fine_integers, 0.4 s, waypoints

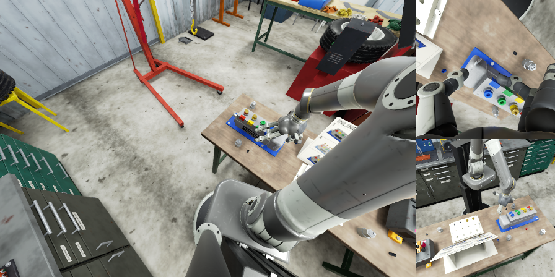R 470 -48 176, 1 0 -100, -24 97 0, 58, tips 0 -49 175, 30 125 157, 0 32 160, -30 125 157. Base. Camera 1 180 819, 46 17 -87, 35 -94 0
46978,-4760,17626,-3751,31132,-8,5828,0,-4931,17490,3034,12478,15691,0,3227,16037,-3035,12467,15697,0,0,0

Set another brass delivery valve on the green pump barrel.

42989,-9786,15814,-3744,31158,-54,3902,0,-3463,16238,3034,12432,15739,0,2816,15936,-3034,12367,15697,3,0,3
